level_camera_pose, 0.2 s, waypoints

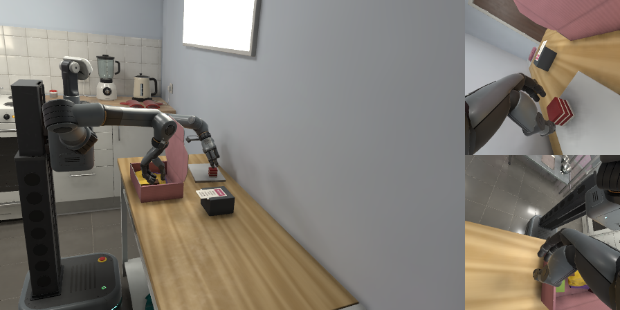R -252 532 1214, 37 93 7, -93 36 8, 26, tips 17 25 123, 25 68 124, 6 68 124, -15 69 121. L -47 598 1611, 43 89 -10, -18 20 96, 57, tips 17 -10 124, 27 -83 124, 6 -83 125, -13 -40 67. Base. Camera 1478, 3 32 95, 100 -9 0
R437633553537593507407536508026t500500500i500500500m500500500r500500500 L488649653543589490482520596057t500500500i500500500m500500500r500500500 B500500500

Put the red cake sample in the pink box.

Rm500499500 L489653652543589489482520596057r500500499
